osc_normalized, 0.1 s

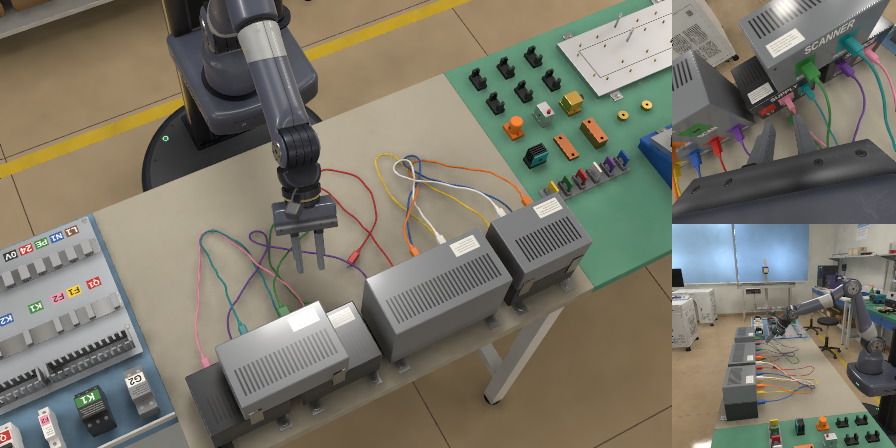R 672 -108 134, 62 -19 -76, -29 -96 1, 28. Base. Camera 1267 -398 1503, -42 24 -88, 46 89 2

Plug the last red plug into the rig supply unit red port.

[-0.018, 0.063, -0.037, -0.004, 0.000, -0.108, 0.55, 0.000, 0.000, 0.000]
